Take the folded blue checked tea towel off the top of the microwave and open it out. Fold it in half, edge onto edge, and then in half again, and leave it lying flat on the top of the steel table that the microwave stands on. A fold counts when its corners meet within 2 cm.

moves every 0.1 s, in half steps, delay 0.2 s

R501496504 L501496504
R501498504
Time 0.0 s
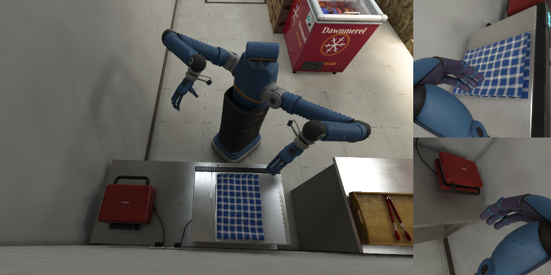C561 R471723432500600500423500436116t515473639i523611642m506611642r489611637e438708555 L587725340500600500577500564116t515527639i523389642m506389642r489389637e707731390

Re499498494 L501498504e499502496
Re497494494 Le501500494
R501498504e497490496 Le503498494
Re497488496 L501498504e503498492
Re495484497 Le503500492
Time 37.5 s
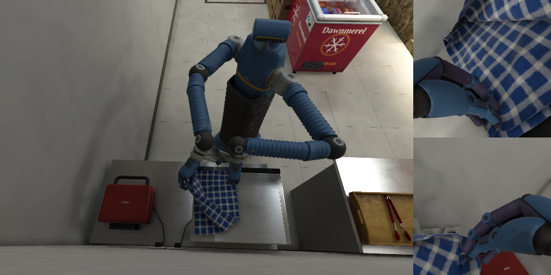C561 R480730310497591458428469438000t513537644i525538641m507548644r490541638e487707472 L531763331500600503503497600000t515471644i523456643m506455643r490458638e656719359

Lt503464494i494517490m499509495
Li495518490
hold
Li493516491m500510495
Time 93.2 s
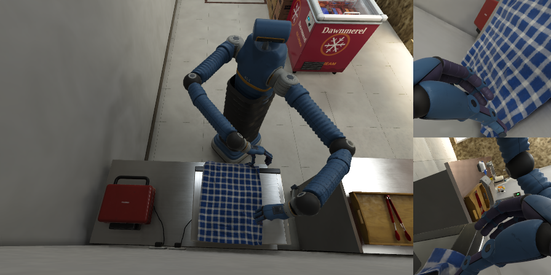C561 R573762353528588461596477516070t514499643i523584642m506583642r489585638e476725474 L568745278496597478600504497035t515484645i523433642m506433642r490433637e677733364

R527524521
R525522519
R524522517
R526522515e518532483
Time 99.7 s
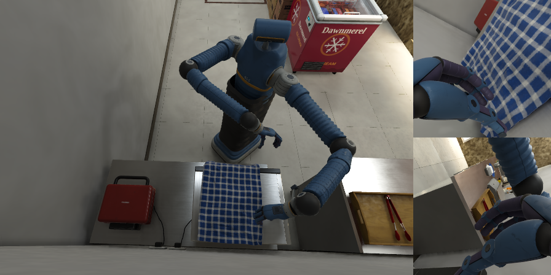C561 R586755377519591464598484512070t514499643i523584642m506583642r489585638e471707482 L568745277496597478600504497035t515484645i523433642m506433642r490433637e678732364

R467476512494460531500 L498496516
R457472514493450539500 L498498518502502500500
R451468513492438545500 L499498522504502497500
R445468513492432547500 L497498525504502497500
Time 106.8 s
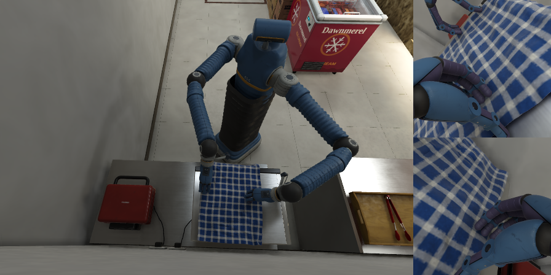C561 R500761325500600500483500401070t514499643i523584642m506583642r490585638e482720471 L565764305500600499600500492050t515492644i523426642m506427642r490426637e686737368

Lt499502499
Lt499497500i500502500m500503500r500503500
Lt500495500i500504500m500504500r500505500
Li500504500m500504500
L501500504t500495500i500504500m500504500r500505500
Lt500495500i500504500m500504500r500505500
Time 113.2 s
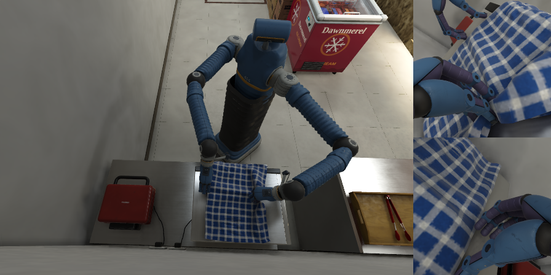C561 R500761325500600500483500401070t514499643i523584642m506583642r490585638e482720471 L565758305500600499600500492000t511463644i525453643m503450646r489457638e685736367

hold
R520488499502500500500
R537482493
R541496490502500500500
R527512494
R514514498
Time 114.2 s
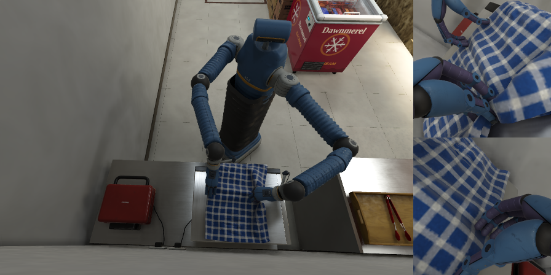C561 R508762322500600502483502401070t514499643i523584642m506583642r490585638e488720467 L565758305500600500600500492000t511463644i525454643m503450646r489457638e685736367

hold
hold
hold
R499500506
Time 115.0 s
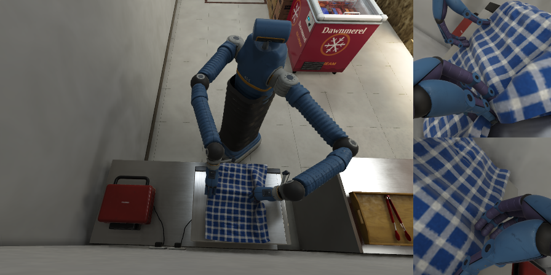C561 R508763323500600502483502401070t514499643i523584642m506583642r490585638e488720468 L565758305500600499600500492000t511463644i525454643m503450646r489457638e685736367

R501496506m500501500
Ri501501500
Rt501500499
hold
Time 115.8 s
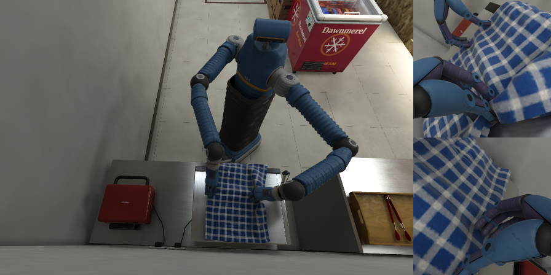C561 R508764323500600502483502401069t515500643i523584642m506584642r490585638e488721468 L565758305500600500600500492000t511463644i525454643m503450646r489457638e685736367

R501496524i500499501m499500501 L501496520
R500498526 L501496522
R500498528 L501494520
R502500528m499500500 L499494520
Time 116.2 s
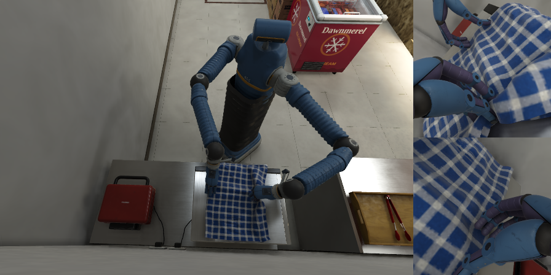C561 R508763325500600505483505402069t516500643i523585642m506584642r490585638e487720468 L565758307500600499600500492000t511463644i525454643m503450646r489457638e686737368

R500500528 L499496520
R502500528i499499500 L501496520
R502500526i499498500 L501496520
R502500526 L501494520
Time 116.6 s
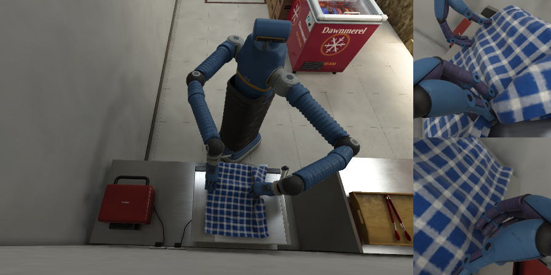C561 R508763330500600505483505402069t516500643i523585643m506584642r490585638e481719472 L565758311500600499600500492000t511463644i525454643m503450646r489457638e688737369

Rm501500500 L502494514
R499500510i500498500
L501496504
hold
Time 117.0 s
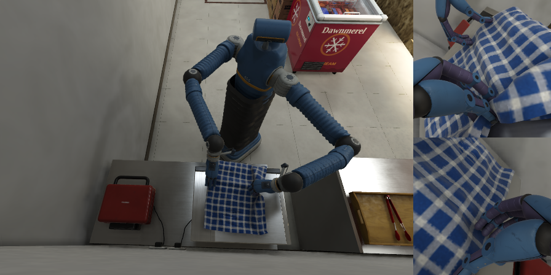C561 R508763334500600504483504402069t516500643i522584643m505584642r490585638e476718475 L565758314500600499600500492000t511463644i525454643m503450646r489457638e689737369

Ri500499500
hold
R501496504
R500480498498498500500i501499500
R501464490494496501500
R498468468i500501500
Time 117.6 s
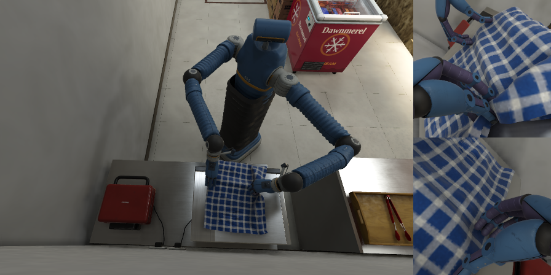C561 R508763334500600505483505402068t516500643i523584642m506584642r490585638e476718475 L565758314500600499600500492000t511463644i525454643m503450646r489457638e689737369

R497486448
R500508454
R501520476498500500500
R497516494
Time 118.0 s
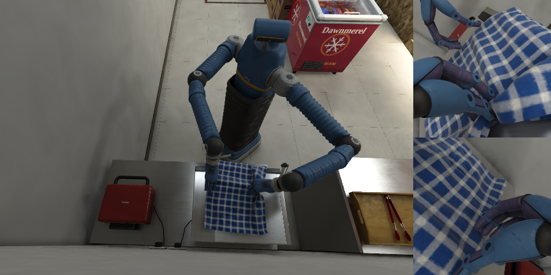C561 R508759326500600503485503401069t516500643i523584642m506584642r490585638e484718470 L565758314500600499600500492000t511463644i525454643m503450646r489457638e689737370

hold
hold
hold
hold
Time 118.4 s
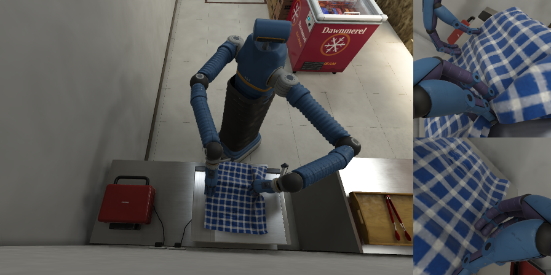C561 R507762323500600502485502401069t516500643i523584642m506584642r490585638e487720468 L565758314500600500600500492000t511463644i525454643m503450646r489457638e689737369

hold
R502496502
hold
R501496504
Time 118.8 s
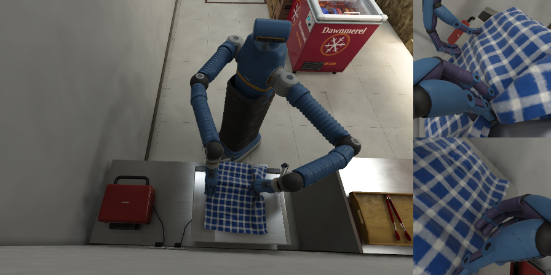C561 R507762323500600502485502401069t516500643i523584642m506584642r490585638e487720468 L565758314500600499600500492000t511463644i525454643m503450646r489457638e689737369

hold
R501496506
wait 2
R501498504
R501504504
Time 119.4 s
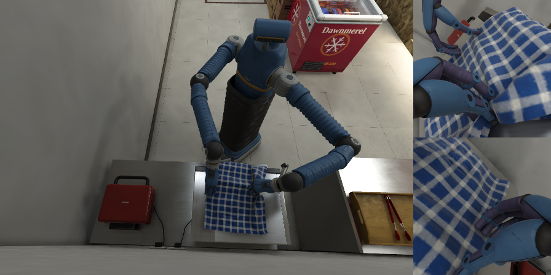C561 R507762323500600502485502401069t516500643i523584642m506584642r490585638e487720468 L565758314500600499600500492000t511463644i525454643m503450646r489457638e689737369

R501506504
R501508506
R501508506
R501496506
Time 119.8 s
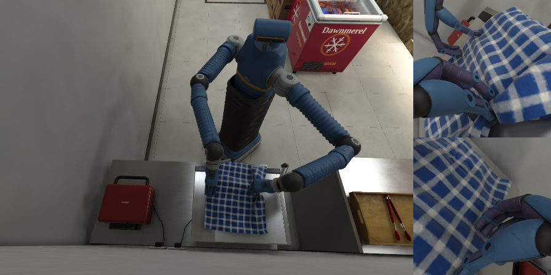C561 R507764323500600502485502401069t516500643i523584642m506584642r490585638e487721468 L565758314500600499600500492000t511463644i525454643m503450646r489457638e689737369

Rt499498500
hold
hold
hold
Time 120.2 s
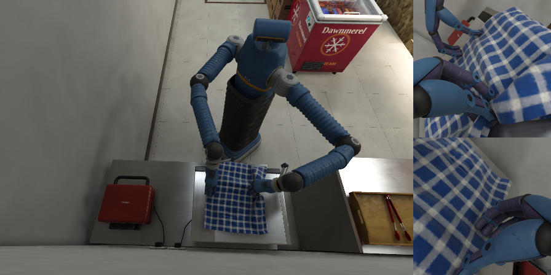C561 R507764323500600501485501401069t515500643i523584642m506584642r490585638e487721468 L565758314500600499600500492000t511463644i525454643m503450646r489457638e689737369

hold
R500496498
R499494492
hold
R502496502
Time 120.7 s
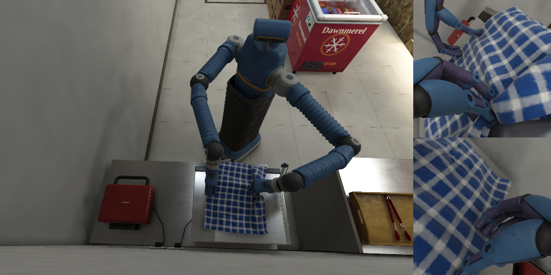C561 R507764322500600502485502401071t515498643i523584642m506584642r490585638e488721467 L565758314500600499600500492000t511463644i525454643m503450646r489457638e689737369

hold
hold
hold
hold
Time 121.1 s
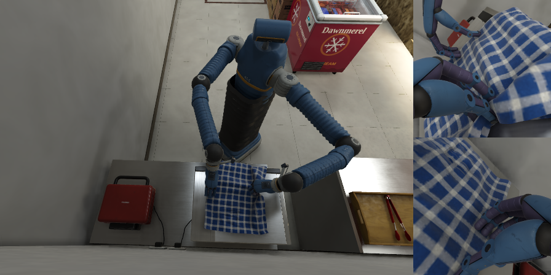C561 R507764321500600502485502401071t515498643i523584642m506584642r490585638e490721467 L565758314500600500600500492000t511463644i525454643m503450646r489457638e689737369

hold
R501494504
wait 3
R499498506
R501500506
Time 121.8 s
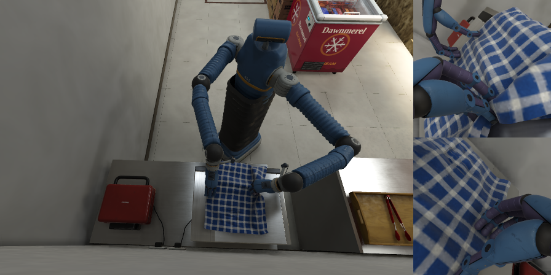C561 R507763321500600502485502401071t515498643i523584642m506584642r490585638e490721466 L565758314500600499600500492000t511463644i525454643m503450646r489457638e689737369

R501502506
R501502506
R501504504
hold
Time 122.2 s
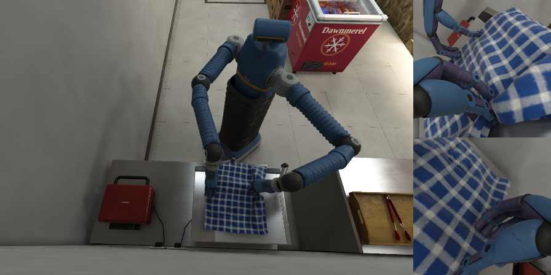C561 R507764321500600502485502401071t515498643i523584642m506584642r490585638e489721467 L565758314500600499600500492000t511463644i525454643m503450646r489457638e689737369

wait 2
Ri500498500m500498500r500498500
Rt500504500i500495500m500495500r500495500
hold
Ri500495500m500495500r500495500
Rt500505500i500495500m500495500r500495500
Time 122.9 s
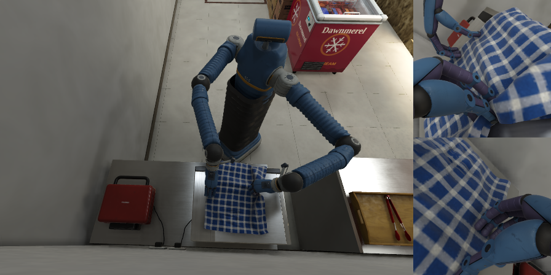C561 R507764321500600501485501401069t515498643i523582642m506582642r490583638e489721467 L565758314500600499600500492000t511463644i525454643m503450646r489457638e689737369

Rt500505500m500495500r500495500
Rt500505500i500496500m500495500r500495500
R501504506t500505500i500496500m500496500r500495500
Rt500505500i500496500m500496500r500495500
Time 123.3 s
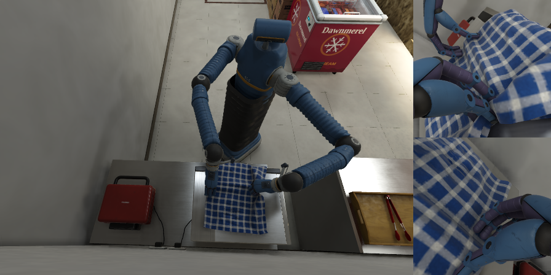C561 R507764321500600501485501401056t515505643i523577642m506576642r490576638e489721467 L565758314500600499600500492000t511463644i525454643m503450646r489457638e689737369

Rt500505500i500496500m500496500r500495500
R501502504t500505500i500496500m500496500r500495500
Rt500505500i500496500m500496500r500495500
Rt500505500i500496500m500496500r500495500
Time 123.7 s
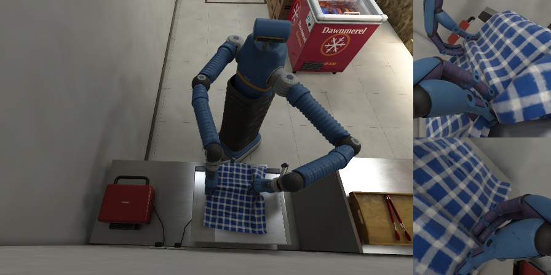C561 R507764321500600502485502401046t515511644i523572642m506571642r490570638e490721466 L565758314500600499600500492000t511463644i525454643m503450646r489457638e689737369

Rt500505500i500496500m500496500r500495500
Rt500505500i500496500m500496500r500495500
Rt500505500i500496500m500496500r500495500
Rt500505500i500496500m500496500r500495500
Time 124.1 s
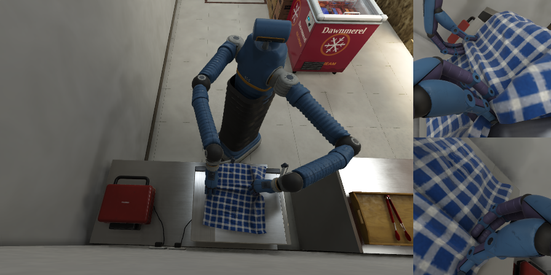C561 R507764321500600502485502401036t515515644i523567642m506566642r490564638e490721466 L565758314500600499600500492000t511463644i525454643m503450646r489457638e689737369

Rt500505500i500496500m500496500r500495500
Rt500505500i500496500m500496500r500495500
Rt500505500i500496500m500496500r500495500
Rt500505500i500496500m500496500r500495500
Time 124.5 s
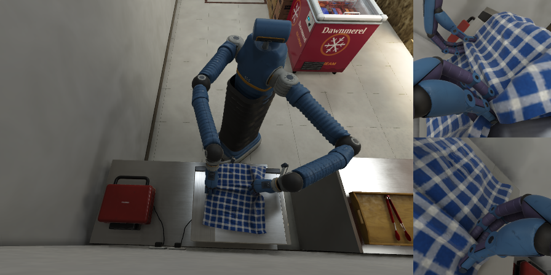C561 R507764321500600502485502401028t514519644i523563642m506561642r490558638e490721466 L565758314500600499600500492000t511463644i525454643m503450646r489457638e689737369

Rt501505500i500496500m500496500r500495500
Rt501505500i500496500m500496500r500494500
Rt501505500i500496500m500496500r500494500
Rt500505500i500496500m500495500r500494500
